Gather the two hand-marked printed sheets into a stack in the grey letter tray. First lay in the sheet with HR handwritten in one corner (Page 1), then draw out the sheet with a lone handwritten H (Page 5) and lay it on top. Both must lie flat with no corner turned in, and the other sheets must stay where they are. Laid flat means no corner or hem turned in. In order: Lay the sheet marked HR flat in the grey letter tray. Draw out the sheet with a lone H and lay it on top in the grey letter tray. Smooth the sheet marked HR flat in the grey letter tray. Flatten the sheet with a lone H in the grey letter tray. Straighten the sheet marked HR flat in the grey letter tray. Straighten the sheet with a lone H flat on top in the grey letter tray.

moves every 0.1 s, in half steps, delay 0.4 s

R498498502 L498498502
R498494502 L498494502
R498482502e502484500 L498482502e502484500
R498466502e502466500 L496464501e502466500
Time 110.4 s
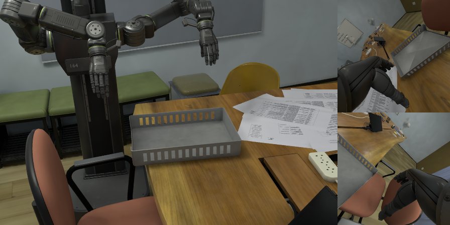C526 R434638577500600500515500401081t513490603i518589604m503590605r489590602l476588586e357574611 L527636639500600500485500599081t513510603i518411604m503411605r489410602l476412586e511600734

R496446501e500450500 L496446501e502448498
R497434503e500442502 L496432501e502444498
R496434501e500442502 L498432502e502444498
R498436502e500442502 L498436502e502444498
R498442500e502444500 L498442502e500444500
R498440502e502444500 L498440500e500442500
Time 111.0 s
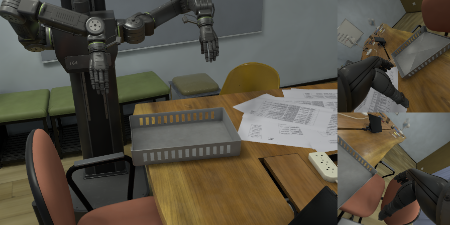C526 R434634577500600500515500401081t513490603i518589604m503590605r489590602l476588586e357570611 L527631639500600500485500599081t513510603i518411604m503411605r489410602l476412586e511596734

R498442502e502446500 L496442501e500444500
R497444503e502446500 L497444503e500446500
R496450501e502448498 L497450503e500448500
R496462501e503454497 L498460502e500450500
hold
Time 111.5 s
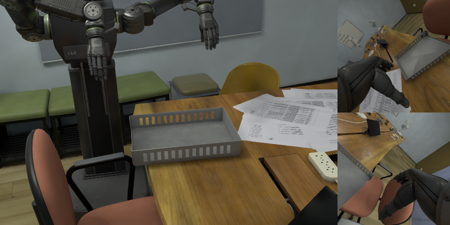C526 R434621577500600500515500401081t513490603i518589604m503590605r489590602l476588586e357558611 L527619639500600500485500599081t513510603i518411604m503411605r489410602l476412586e511584734

R498490502
hold
hold
hold
hold
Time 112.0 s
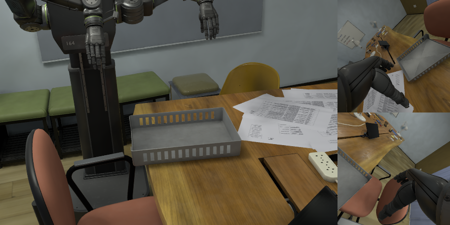C526 R434612577500600500515500401081t513490603i518589604m503590605r489590602l476588586e357548611 L527610639500600500485500599081t513510603i518411604m503411605r489410602l476412586e511574734

Lm500502500
Li498500500m500517498r500511501l500503502
Li496500500m500540486r500539494l501520506
Li496500500m501546466r501551474l505547495
Lm502532462r502539459l506550470
Lm501512474r502517462l504530461
Lr500503480l501506473
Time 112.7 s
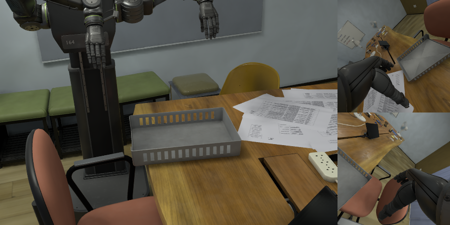C526 R434612577500600500515500401081t513490603i518589604m503590605r489590602l476588586e357548611 L527609639500600500485500599081t513510603i517411604m503416605r489413603l476413586e511574734

Lm500500496r500500493l500499489
Lt500499500i499502500r500500498l500499496
R494498501 L505508503500496500500t500494501i499507500
R488498503 L517522504500490500500t500491499i500511493
R478498505 L534542507500480498500t500488495i500511490
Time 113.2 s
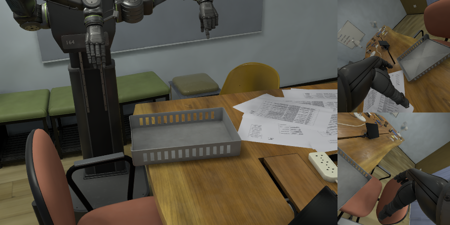C526 R434612577500600500515500401081t513490603i518589604m503590605r489590602l476588586e357548611 L527609639500600500485500599060t513511603i513412604m505463564r491466558l482468554e511574734

R469498507 L549558508500472498500t500487488i500510487
R455498510 L561576509500466498500t500489488i501510492
R443498510 L574588511498460498500t500490492i501509496
R431500511 L581598513498456498500t500492496i500503499
R421500513 L585602514500454498500t500497499i500502500
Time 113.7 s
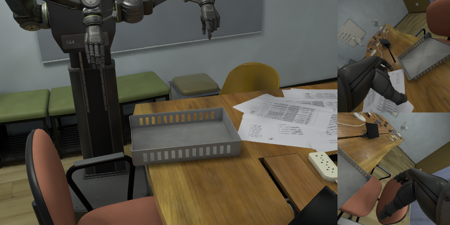C526 R433612577500600500515500401081t513490603i518589604m503590605r489590602l476588586e356547611 L530612639500600500480500598043t513500602i513426599m505463562r491466556l482467551e511573734

R413500515 L587604514500454498500r500500499
R407498516 L587606514500452498500t500496499i501506498m500500499r500500498l501500498e533522462
R405498516 L587606514499452496500t500499500i500501500m501500500r500500499l501500500e535534462
R403500517 L587606514499452496500t500497500i500503500l501500500
R405500514e412502527 L588604512499452496500t501500500i500498501m500500501r500500501l500500501
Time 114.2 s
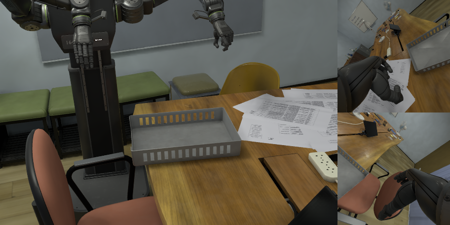C526 R424612579500600500515500401081t513490603i518589604m503590605r489590602l476588586e346546612 L543628640500600499458500591023t513485590i513436591m505463562r491466556l482467551e512572732

R407500514e415506531 L588604512499454496500
R413500515 L582602511499456496500
R421498513 L574598511499460496500
R431498513 L557592508499468496500
R441498511 L540586506500478498500
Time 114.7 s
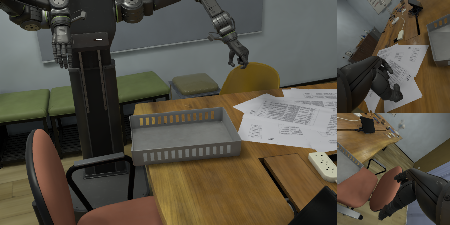C526 R404612582500600500515500401081t513490603i518589604m503590605r489590602l476588586e327546615 L563652643500600499429501570019t513483590i514440591m506463562r492466555l482467550e519578724

R455500508 L523574503500486498500
R466500505 L511560502
R480500504 L502540502
hold
hold
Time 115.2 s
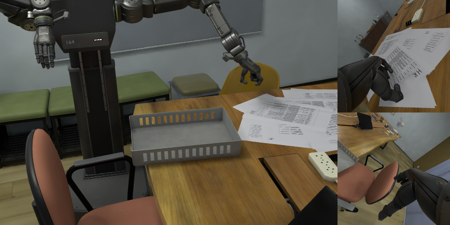C526 R389612584500600500515500401081t513490603i518589604m503590605r489590602l476588586e312548621 L577671645501600499413501550020t514483590i514438591m505463562r492466556l482467550e525587713

hold
hold
hold
hold
R495498503
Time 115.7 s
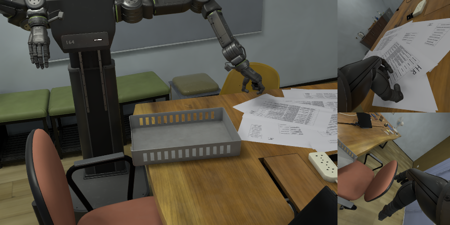C526 R385612584500600500515500401081t513490603i518589604m503590605r489590602l476588586e309550623 L578680645501600499412502547020t514483590i514438591m505463562r492466556l482467550e527590708

L497496503
hold
hold
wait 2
L500514500
L502530500
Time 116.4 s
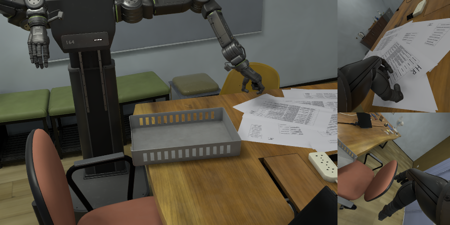C526 R385612584500600500515500401081t513490603i518589604m503590605r489590602l476588586e308550623 L578680645502600499412502547020t514483590i514438591m505463562r492466556l482467550e527590708

L506550499
L505560497
L506556499
L504546499
L500536500
L500530502
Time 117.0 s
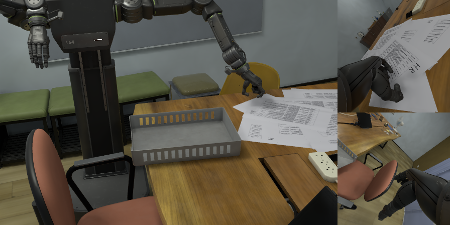C526 R385612584500600500515500401081t513490603i518589604m503590605r489590602l476588586e308550623 L579685645501600499412502547020t514483590i514438591m505463562r492466556l482467550e528592706

L498526502
L498524500
L498516500
L498508500
Lt500500501
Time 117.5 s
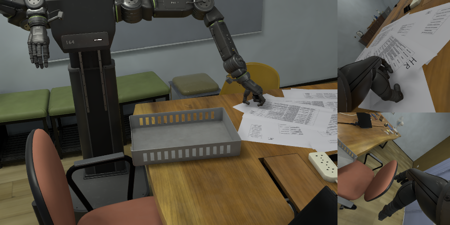C526 R385612584500600500515500401081t513490603i518589604m503590605r489590602l476588586e308550623 L580694644501600499412502547020t514483590i514438591m505463562r492466556l482467550e529596699

hold
Li499500501
hold
L498504500t500496501i500504501
L495502503
L491502506i501505501
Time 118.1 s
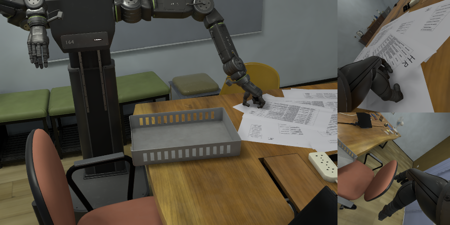C526 R384612584500600500515500401081t513490603i518589604m503590605r489590602l476588586e308550623 L580696645502600499412502547020t514483590i514438591m505463562r492466556l482467550e529598697

L491502506t500501500i500501500
L491502506t501493498i501508497m500500499r500500499l500500499
L491502506t502485495i503515493m500500497r500500497l500500498
L491500504t503480492i504519490l501500498
L493498504t502483493i503515493m500500497r500500497l501500498
L495498503500498500500t502487495i502511496m500500497l501500498
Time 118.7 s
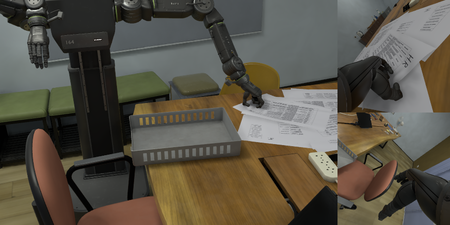C526 R385612584500600500515500401081t513490603i518589604m503590605r489590602l476588586e308550623 L579696645502600499412502547016t514480590i514441591m505463562r492466556l482467550e529597698

Lt501489496i502510497r500500498l500500498
Lt501489494i502511495m500500497r500500498l500500498
Lt502487492i503513493r500500498l500500498
Lt502486491i503514492m500500498r500500498
Lt502487493i503513493m500500498r500499498l500499498
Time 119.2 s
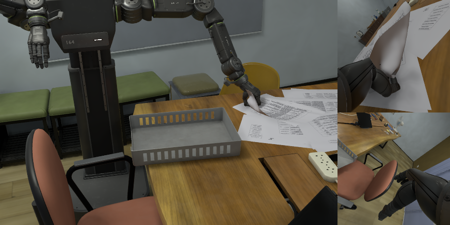C526 R385612584500600500515500401081t513490603i518589604m503590605r489590602l476588586e308550623 L578696646502600499412502547000t516466586i516454587m505463558r492467552l482467547e529597699

Lt502488494i503512494
Lt501490495i502511495m500499498r500499499
Lt501492496i502509496r500499499l500499499
Lt501493497i501507497
Lt501495498i501505498r500499499
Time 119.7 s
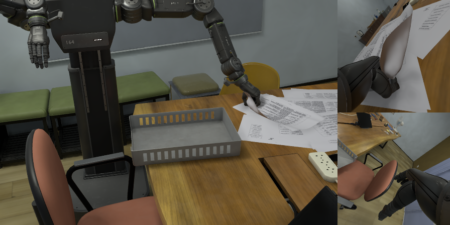C526 R385612584500600500515500401081t513490603i518589604m503590605r489590602l476588586e308550623 L577696646502600499411502547000t515465588i516455589m505463554r492466549l482466545e529597699

Lt500496499i500504499
Lt500497499i500503499r500499499
hold
Lt500498500i500502500r499499500
Lt500499500m500500501r500500501
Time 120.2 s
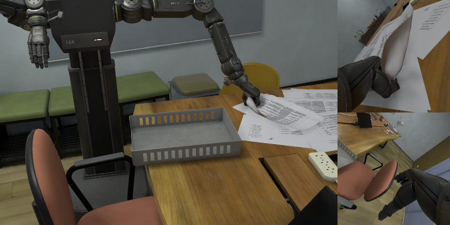C526 R385612584500600500515500401081t513490603i518589604m503590605r489590602l476588586e308550623 L578696646502600499412502547000t515466589i516455590m505462553r492465547l482465543e529597699

Li500501500m500500502r500500502l501501501
Lt500499500i500501500m500501503r500501502l501501502
Lr500501502
Lt500500501m500501502r500501502l500500502
Lm500500502
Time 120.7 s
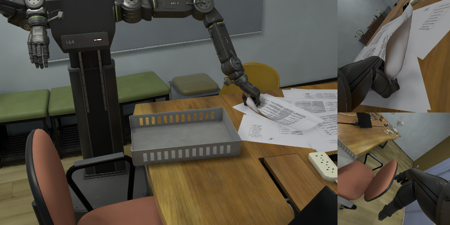C526 R385612584500600500515500401081t513490603i518589604m503590605r489590602l476588586e308550623 L577696646502600499412502547000t515466589i516455590m505462553r491464547l482465543e529597699

Li500500501m500500502r500500502
Lm500500502l500501501
L498496500m500500502
L498482500t500501500r500500501l501501501
L498466498m500500502r500501502l501500501
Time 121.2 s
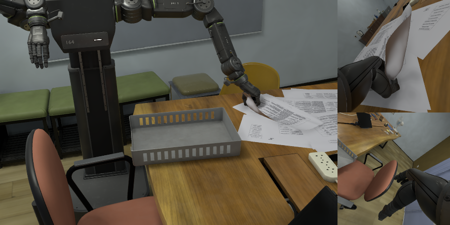C526 R385612584500600500515500401081t513490603i518589604m503590605r489590602l476588586e308550623 L577696646502600499412502547000t515467590i516455590m505463557r492465551l482466546e529597699

L495454497500500498500l500500502
L492446491
L488436484497500497500m500500501
L484426475497498495500r500500501
L478414464496496493500
L471406449496494493500
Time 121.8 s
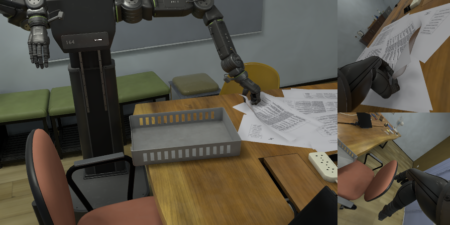C526 R385612584500600500515500401081t513490603i518589604m503590605r489590602l476588586e308550623 L577691645502600499411502546000t515468590i516454591m505464560r492466553l482467548e528595701

L463408432496490493500m500500501
L454416418497488495500
L447430405497482497500
L441438396500480498500
L438444393500478500500
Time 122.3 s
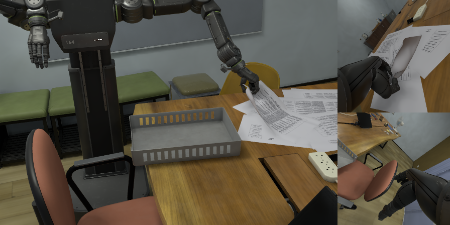C526 R385612584500600500515500401081t513490603i518589604m503590605r489590602l476588586e308550623 L575678639506600497411506545000t515468590i516454591m505464560r492466554l482467549e527590707

L432444394500478502500
L422446402501476504500
L419450417501476506500
L429460438501480506500e501512428
Re502498500 L443472455501486506500e498492441
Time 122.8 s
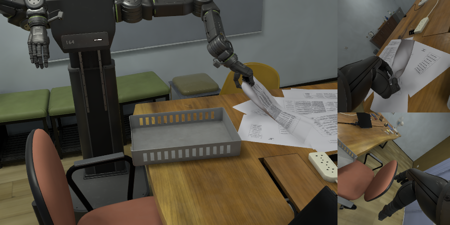C526 R385612584500600500515500401081t513490603i518589604m503590605r489590602l476588586e308550623 L564662618508600497406509532000t515468590i516454592m505464561r492466554l482467549e529593700

Re500498500 L454478467501490504500e497472449
Re498500500 L462478474500492502500e496456452
Re500500500 L464476475500492502500e494448452
L459472470501488504500e487434441
L446468460501484506500e480424425
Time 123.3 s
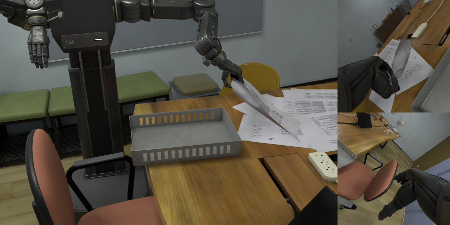C526 R385612584500600500515500401081t513490603i518589604m503590605r489590602l476588586e308549623 L550655604505600499402505519000t515468590i516454592m505464561r492466554l482467549e529596685

L444464459501484506500e473420420
L449466464501484504500e473434430
L464476475e480458453
L479486488e488480472
Le493488485
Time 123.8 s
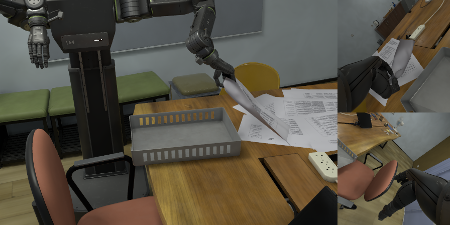C526 R385612584500600500515500401081t513490603i518589604m503590605r489590602l476588586e308550623 L542651598502600499401502513000t515468590i516454592m505464561r492466554l482467549e528586674

hold
hold
hold
L482494494500494502500
L464492483501486506500e479476460
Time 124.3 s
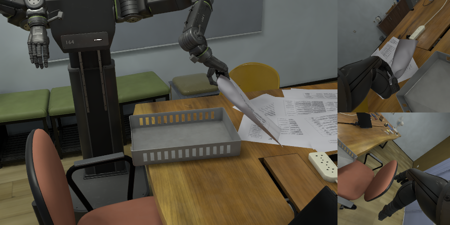C526 R385612584500600500515500401081t513490603i518589604m503590605r489590602l476588586e308549623 L535647593501600500400501506000t515468590i516454592m505464561r492466554l482467549e524577665

L438490470500476508500e461458433
L420488462498468511500e447450417
L400484454499464513500e433446406
L386482453499462513500e422450402
L376486457498464511500e415452408
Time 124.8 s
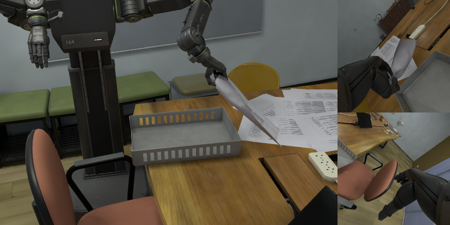C526 R385612584500600500515500401081t513490603i518589604m503590605r489590602l476588586e308549623 L533647592499600500400499503000t515468590i516454592m505464561r492466554l482467549e523576663

L372488464500470508500e412460417
L371490472499476504500e412466425
L371492479500480502500e411472431
L371494481500482502500e408476436
L371498481500482502500e405482439
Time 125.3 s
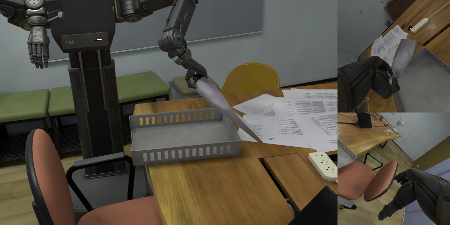C526 R385612584500600500515500401081t513490603i518589604m503590605r489590602l476588586e308549623 L512644582492600497403491477000t515468590i516454592m505464561r492466554l482467549e511566646

L378512483500484502500e414498443
L386528486498488502500e425516447
L406550490499492504500e443532453
L425568492e454546457
L444582496497498507500e465554461
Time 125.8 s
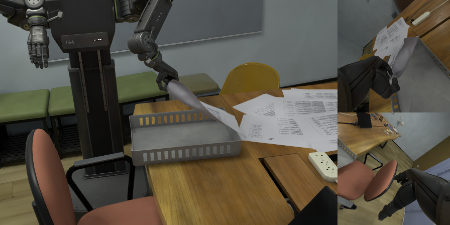C526 R384612584500600500515500401081t513490603i518589604m503590605r489590602l476588586e308549623 L486643576491600496407490464000t515468590i516454592m505464561r492466554l482467549e493559632

L457592499
L469594500497500507500
L480594500
L490592502497500505500
L497592503497500505500
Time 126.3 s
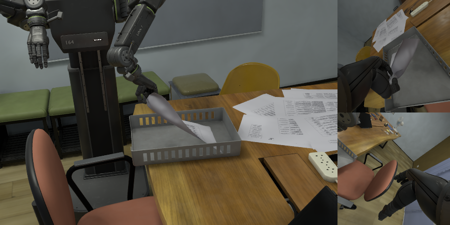C526 R384612584500600500515500401081t513490603i518589604m503590605r489590602l476588586e308549623 L469655574489599495409488459000t515468590i516454592m505464561r492466554l482467549e481565622

L498588502
L500584502e500570490
L500572502498500502500
L501560504
L501550504e502548498
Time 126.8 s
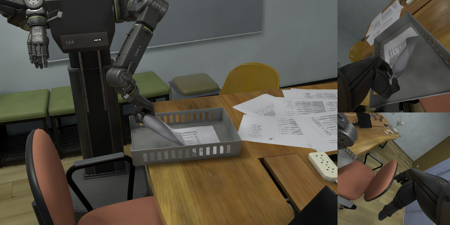C526 R384612584500600500515500401081t513490603i518589604m503590605r489590602l476588586e308549623 L465674574486599494410485459000t515468590i516454592m505464561r492466554l482467549e478577617

L500542502e506544501
L501528504498500500500e507536503
L500514502
hold
hold
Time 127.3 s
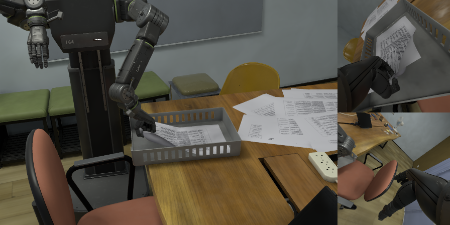C526 R384612584500600500515500401081t513490603i518589604m503590605r489590602l476588586e308549623 L465688574485599494410483459000t515468590i516454591m505464561r492466554l482467549e477589616

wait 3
L500500502
hold
L503500503
hold
hold
L500498502
hold
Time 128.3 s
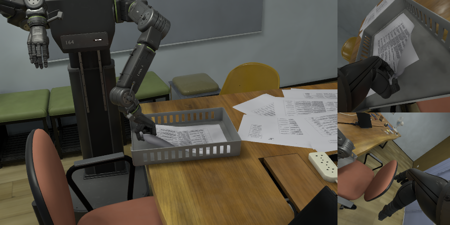C526 R384612584500600500515500401081t513490603i518589604m503590605r489590602l476588586e308549623 L465691574484599493410483459000t515468590i516454591m505464561r492466554l482467549e479593616

Li500499500
L502498502t500503501i499496501l501500501
L507498503t499510502i498489500m500500501r500500501
L509498504t499514501i498486500l500500501
L511498504t499512500i498488499
L511498504i499494500
L511498502
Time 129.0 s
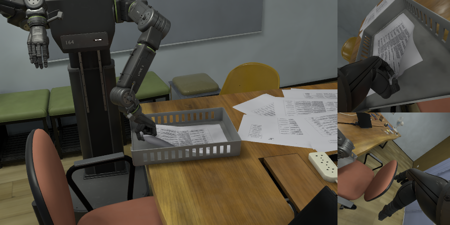C526 R384612584500600500515500401081t513490603i518589604m503590605r489590602l476588586e308549623 L466691574484599493410483459000t515469590i516453592m505464561r492466554l482467549e479593616

Lt500501499
L504496501
L502486502
L501474504
L500466502
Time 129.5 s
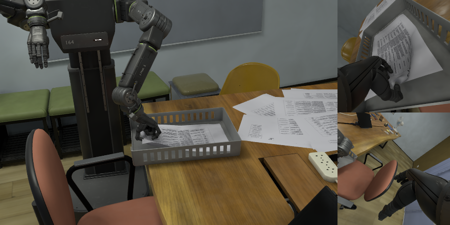C526 R384612584500600500515500401081t513490603i518589604m503590605r489590602l476588586e308549623 L467690574484599493410483459019t513483591i514438592m505464562r492466555l482467550e480593616

L498460502
L498454502
L500442502
L500426502
L500412502e511442512
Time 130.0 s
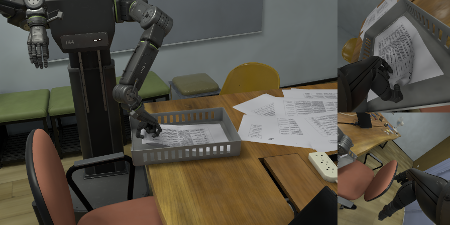C526 R384612584500600500515500401081t513490603i518589604m503590605r489590602l476588586e308549623 L468687574484598493410483459020t513484590i514438592m505464562r492466555l482467550e481591617

L500408502
L500410502
L498426502
L498442502e498460511
L500464502e493474504
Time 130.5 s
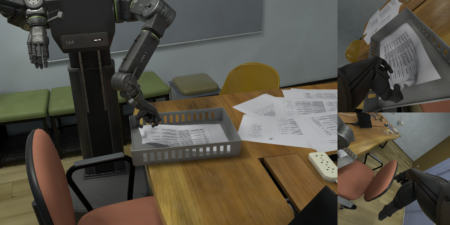C526 R384612584500600500515500401081t513490603i518589604m503590605r489590602l476588586e308549623 L468675574484598492410483460020t513484590i514438592m505464562r492466555l482467550e484582619

hold
hold
L500498502
hold
hold
